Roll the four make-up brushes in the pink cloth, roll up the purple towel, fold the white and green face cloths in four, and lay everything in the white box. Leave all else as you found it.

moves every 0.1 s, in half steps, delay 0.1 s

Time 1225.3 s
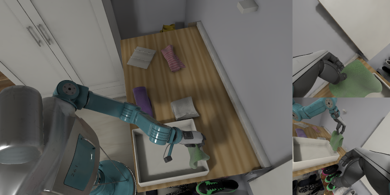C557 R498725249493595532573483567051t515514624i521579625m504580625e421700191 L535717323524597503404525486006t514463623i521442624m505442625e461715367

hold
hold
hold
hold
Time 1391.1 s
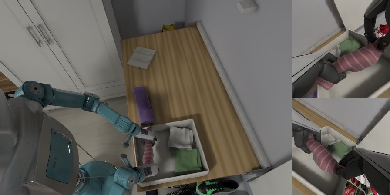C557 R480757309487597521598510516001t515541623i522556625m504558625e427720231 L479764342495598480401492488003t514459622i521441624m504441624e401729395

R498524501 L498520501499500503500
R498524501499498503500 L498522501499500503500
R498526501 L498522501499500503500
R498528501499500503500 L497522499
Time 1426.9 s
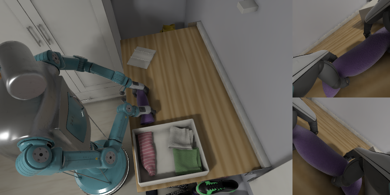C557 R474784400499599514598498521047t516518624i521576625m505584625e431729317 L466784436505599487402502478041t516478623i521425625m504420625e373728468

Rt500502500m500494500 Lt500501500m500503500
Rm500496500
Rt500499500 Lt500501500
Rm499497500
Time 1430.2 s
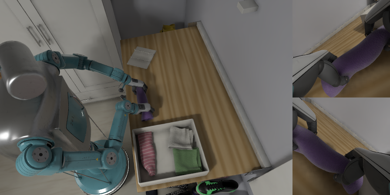C557 R474776400499599514598498520028t515526624i521566626m504570625e433728316 L466776436505599487402502478028t516474625i521432625m504431626e374726470

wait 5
R498494501t500500501 L500494500
R498488501500498500500t500501501i500501500m500499501 L500488500i500501501m500502500
R500480500t500502500i500496499m500500501 L501480502t500496499i500501500m500502499
R500476500t500507498i500493498m500498500 L500474500t500492498i500504499m500503499
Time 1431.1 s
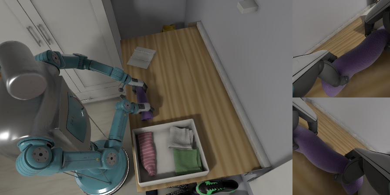C557 R474773400499599514598498521027t515526625i521565626m504570626e433728316 L466773436505599487402502478026t516473624i521432625m504432625e374725471

R500472500t501511497i500490498m500497499 L500470500498500501500t500488497i500506498m500504498
R500468500t501510498i499492498m500496499 L500468500m500503499
R501466497 L501466502
R501464497e515488495 L501464497m500502500
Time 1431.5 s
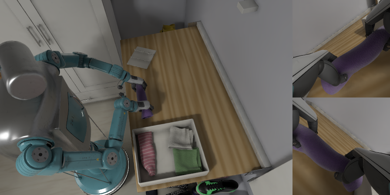C557 R474767400499599514598498521018t516531624i521560625m504567625e435727316 L466767436505599486402502478016t516466623i521435624m504434624e375723473

R504460494t500505499i500495499 L504458494
R506454492t500503499i500496499 L506452492i500503500
R506452487t500502500i500497500 L507452489m500502500
R507452485t500501500i500498500 L510452486
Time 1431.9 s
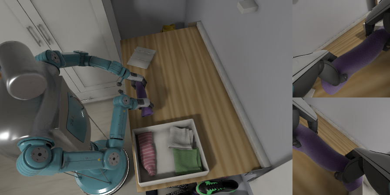C557 R475758398499599514598498521018t516530624i521560625m504566625e438724315 L467758434505599487402502478016t516466623i521436625m504435624e378722473

R510458481t500501500m500501500 L510458481t500496500
R510466481 L510466481t500498500i500502500m500501500
R510478480t500501500 L510478481t500499500i500501500
R510488480i500498500 L510488480500502500500
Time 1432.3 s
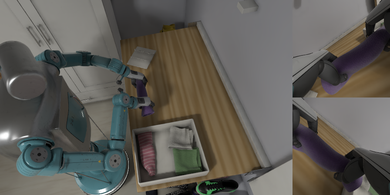C557 R477751394499599514598498521021t515528624i521561625m504567625e440722312 L469751430505599486402502479016t516467623i521436625m504435625e384722472

R511494477 L511494477t499500500i499500500
R511496473500502500500 L512496474
R511496471 L513496470t499501500
R512496468 L512496468
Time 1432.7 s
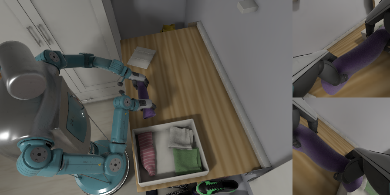C557 R479750389499599514598498520022t515528625i521561626m504567625e441722308 L472750425505599486402502479018t516468624i520435625m504435625e388723468

R513496466e507496466 L515496465i501500500
R516498462e506494464 L516498462500502500500m500500501
R516496460t500502500m500500501e504496463 L516496460
R515496459500502500500e502498463 L515496459
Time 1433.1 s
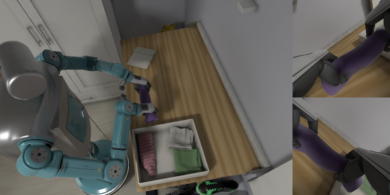C557 R482749382499599514598498521022t515528625i521561626m504567625e442722300 L475749418505599487402502480019t515469624i521435625m504435626e394725463

R514498457 L515496459m500500499
R516498456 L516498456
R515498454m500499499 L518498455
R515498454 L517498453500502500500e530500470
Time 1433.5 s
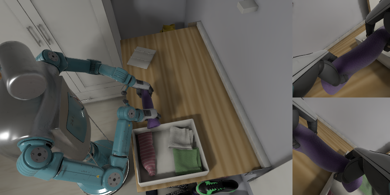C557 R486749371499599514598498520022t515528625i521561626m504567625e442721292 L479749407504599486402502480020t515469624i521435625m504435625e400727456

R515498454500502500500 L517498453
R515498454 L517498453
R517500453 L515498454
R517498453 L515498454499502498500
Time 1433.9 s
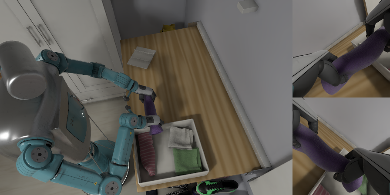C557 R489748363500599514598498519021t515528625i521561626m504567625e441720284 L482748399504599487402502481020t515469624i521435625m504435625e406727449

R515500454500502500500 L516500456
R514500455 L516500456
R514500457 L516498456
R515498459e495486463 L515498459500502500500
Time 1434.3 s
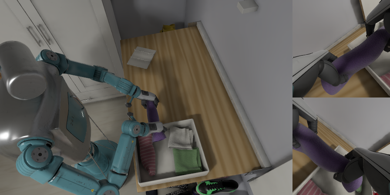C557 R492748352500599514598498518021t515528625i521561626m504567625e439719277 L486748389505599486402502482020t515469624i521435625m504435625e410727441

R515500459500502500500 L516500460
R513500459 L516500460
R513502459 L515502459500502500500
R513500459 L513500459
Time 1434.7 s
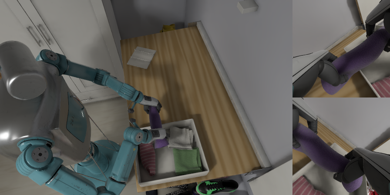C557 R495748345500599514598498517021t515528625i521561626m504567625e437717270 L489748381504599486402502483020t515469624i521435625m504435625e414726434

R513502459500502500500 L514500461
R514502461 L514502461
R513504459500502500500 L514504461500502500500e518488472
R513504459 L516502460
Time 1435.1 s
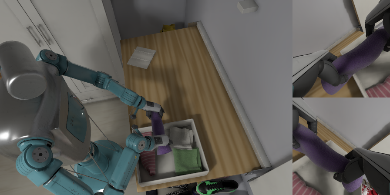C557 R498749337500599514599498516021t515528625i521561626m504567625e435715264 L491749373504599487401502484020t515469624i521435625m504435625e418724427

R511504460500502500500 L516502460499502498500
R511502460 L513504459
R513504459500502500500 L513504459500502500500e518482474
R513504459 L513502459e525474480
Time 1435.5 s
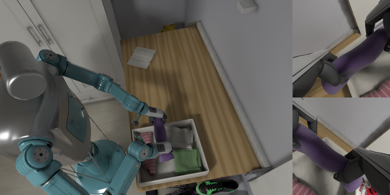C557 R500750328500599514599498515021t515528625i521561626m504567625e433713259 L495750364504599486401502485020t515469624i521435625m504435625e421721421

R513504459500502500500 L514504461500502500500e526470484
R512504462 L512504462e524470483
R508504469 L510504469e517476483
R506502476500502500500 L509502478e512482487
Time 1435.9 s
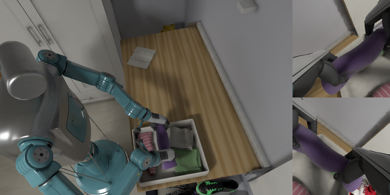C557 R503751320500599514599498514021t515528625i521561626m504567625e431710255 L497750356504599487401502486020t515469624i521435625m504435625e426715417

R504502488 L505502490
L501500496
R499500498
hold
hold
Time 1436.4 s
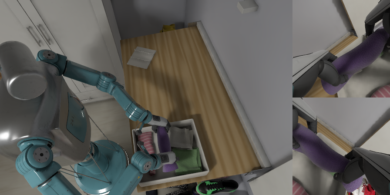C557 R503751319500599514599498513021t515528625i521561626m504567625e430710254 L498751355504599486401502486020t515469624i521435625m504435625e427714416

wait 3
R500504500 L500504500
R500508500 L502508499e505494507
R500514500 L502514499500502500500e505492509
R500518500 L502518499e505492507
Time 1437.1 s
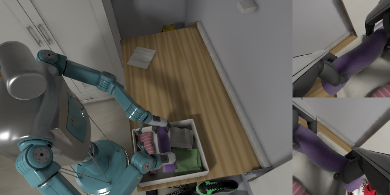C557 R503752319500599514599498513021t515528625i521561626m504567625e430711254 L498752355504599486401502486020t515469624i521435625m504435625e427713417

R499520498 L499520498e501496504
R499520498499500498500 L500520500e501496504
R499520498 L500520500e503496503
R500520500 L502520499e503496503
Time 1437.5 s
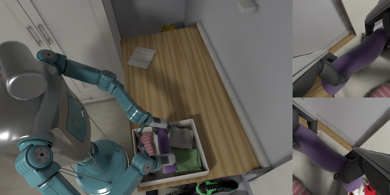C557 R503757318501599514599497513021t515528625i521561626m504567625e429712254 L498757355504599486401502487020t515469624i521435625m504435625e428712418

R500520500 L500520500e503496503
R500518500 L500520500e503496501
R499520498 L500520500e503496501
R499520498 L500520500e503496501
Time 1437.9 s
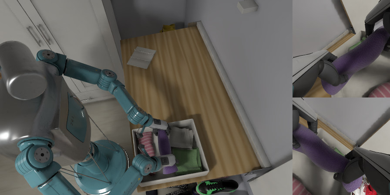C557 R503761318501599514599497514021t515528625i521561626m504567625e428713255 L498761355504599486401502487020t515469624i521435625m504435625e428712418

R500520500 L500520500e503496501
R500518500 L500520500e502496499
R500520500 L500520500e502498499
R499520498 L500520500e502498499
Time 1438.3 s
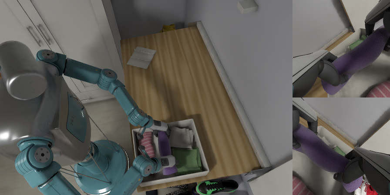C557 R503765318501599514599497513021t515528625i521561626m504567625e427715255 L498765355504599486401502487020t515469624i521435625m504435625e429711418

R497520499 L498520501e502498499
R498520501 L500518500e502496499
R498520501 L497520499e501496497
R500520500 L497520499e501498497
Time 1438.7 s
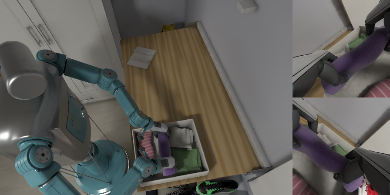C557 R503770318501599514599497513021t515528625i521561626m504567625e426716256 L498770355504599486401502487020t515469624i521435625m504435625e429710417

R500520500 L500520500e499500496
R497520499 L500520500
R499516498 L499516498
R500512500 L498512501
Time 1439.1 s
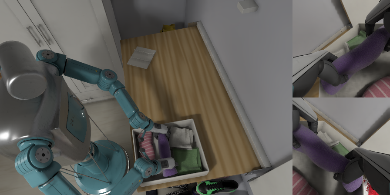C557 R503773318501599514599497513021t515528625i521561626m504567625e426718257 L498773355504599486401502487020t515469624i521435625m504435625e429711416

R500506500
hold
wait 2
R500502500 L500502500
R500506500 L500506500
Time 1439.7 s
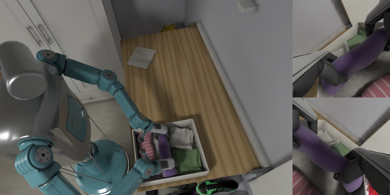C557 R503774318501599514599497513021t515528625i521561626m504567625e426718257 L498774355504599486401502487020t515469624i521435625m504435625e429711416

R498510501 L497510499
R498512501 L496514499
R496514501501500502500 L496514501
R496514501 L498514501
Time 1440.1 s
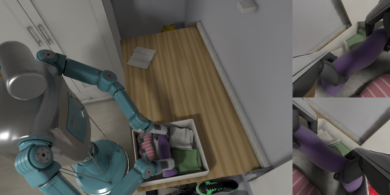C557 R503776318501599514599497513021t515528625i521561626m504567625e425719258 L497776355504599486401502487020t515469624i521435625m504435625e428712416

R496514499 L497514499
R496514499 L496514499
R496514499 L494514500
R496512499 L494514500
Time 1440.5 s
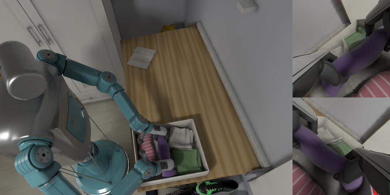C557 R502779318500599514599498514021t515528625i521561626m504567625e425720258 L497779355504599486401502487020t515469624i521435625m504435625e427714415

R495510498 L496510499500498500500
R497508499 L497506499
R499504498 L498504501
hold
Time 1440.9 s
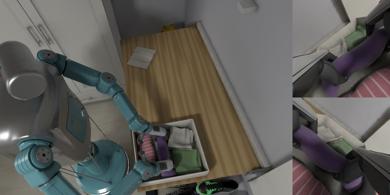C557 R501781318500599514599498513021t515528625i521561626m504567625e424720258 L496781354504599486401502486020t515469624i521434625m504435625e426714414

Lt500500501
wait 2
Lt500499500
hold
Rt500501500i500501500m500500501 Lt500501500i499500500
Rt500500499i500504500 Lt500503500i500499500m500499501
Ri500505499 Li500499500
Rt500500499i500504499 Lt500503500
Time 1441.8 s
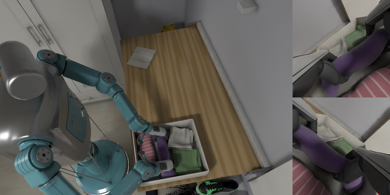C557 R501781318500599514599498513024t515527625i521564626m504567626e424720258 L496781355504599486401502486022t515471625i521434625m504434625e426714414

Ri500503499 Lm500499500
Rt500497500i500505500m500502500 Lt500504499i500498500m500496500
L500504500m500495500
R498500501t501497500i500502500 Lt500502500m499495501
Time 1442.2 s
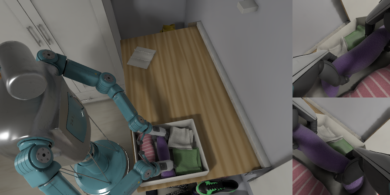C557 R501781318500599514599498513030t515525624i521570625m504568626e424720258 L496781355504599486401502486028t515476624i521432625m504433624e426715414

Ri500499500 L500502500m499495501
Rt501496500i500501500m500503499 Lt500502500i500497500m499493501
Lm500493501
Rt500498500m500502500
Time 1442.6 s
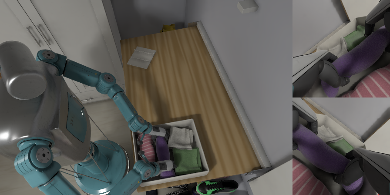C557 R500781318500599514599498513034t516522624i521571625m504570625e424720258 L495781354504599486401502486033t515477624i521430625m504429625e426715414

Rt499501500 Lm500496501
Rt499499500i500502500m500503500 Lt500502500i500497500m500494501
L500502500
Rt500496500i500504500m500505500 Lt500505500i500496500m500492501
L498502501
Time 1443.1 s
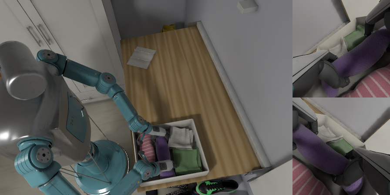C557 R500781318500599514599498513039t515520624i521573625m504574625e424720258 L495781355504599487401502486040t515480624i521426625m504424625e426715414

hold
Ri500501500
R498500501t500497500i500503500m500503500 Lt500503501i500497500m500495501
hold
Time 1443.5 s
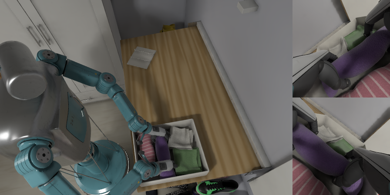C557 R500781318500599514599498513046t515516624i521577625m504577625e424720258 L495781355504599486401502486047t515484624i521423626m504420625e426715415

Rt500498500m500502500 Lt500502500
Lm500497500
Rt500497500i500503500m500503500 Lt500502500i500497500m500495500
L500502500
Rt500498500m500502500
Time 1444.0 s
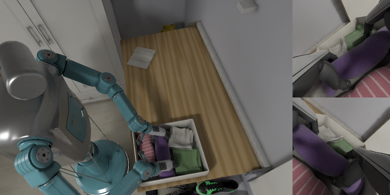C557 R500781318500599514599498513053t515513624i521581625m504581625e424720258 L495781355504599487401502486054t515487625i522419626m504416625e426715415

hold
Rt500497500i500503500m500503500 L500502500t500503500i500497500m500496500
hold
Rm500502500
L500502500
R497500499t500497500i500503500m500503500 Lt500503500i500497500m500496501
L498502501
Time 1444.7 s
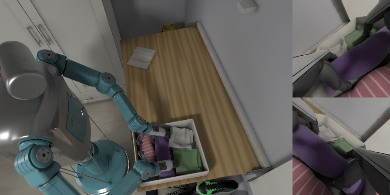C557 R500781318500599514599498513060t515509624i521584625m504584625e423720258 L495781355504599487401502486060t515490625i522416625m504414625e426715415

hold
L500502500m500497500
Rt501497500i500503500m500503500 Lt500503500i499498500m500495500
L500502500
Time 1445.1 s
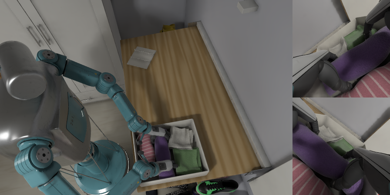C557 R500781318500599514599498513066t515507624i521587625m504587625e423720258 L495781355504599487401503486066t515493625i521413626m504411625e426715415

Ri500502500
Rt500499500 Li500499500
Rt500497500i500502500m500503500 Lt501503500i500497500m499495500
R498500501 L498502501
Rt500498500 Lm499495500
hold
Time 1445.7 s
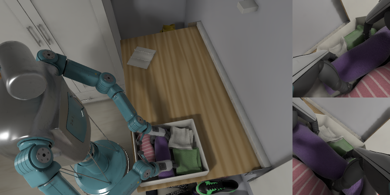C557 R500781318500599514599498513074t515502624i521591625m504592625e423720258 L494781355504599487401503486075t515497625i521409626m504405625e426715415

Rt500497500i500503500m500503500 Lt500503500i500497500m500495500
L500500500
Rt500498500
hold
R497500499t500497500i500503500m500503500 L499500498t500503500i500497500m500496500
Lm500497500
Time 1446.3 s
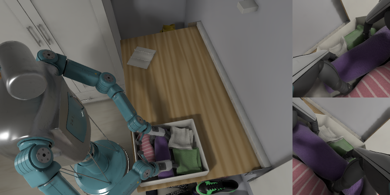C557 R499781318500599514599498513080t515499624i522594625m504595625e423720258 L494781355504599487401502486082t515501625i521406626m504402625e426715415

Rt500498500
hold
Rt500498500i500503500m500503500 Lt500503500i500497500m500497500
L497500499
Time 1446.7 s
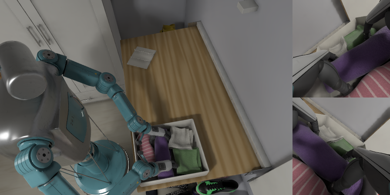C557 R499781318500599514599498513086t515497624i522597625m504597625e423720258 L494781354504599486401502486087t515503625i521403626m504400625e426715415

R498500501t500498500
hold
Rt500498500i499501500m500501500 Lt500501500i500499500m500498501
hold
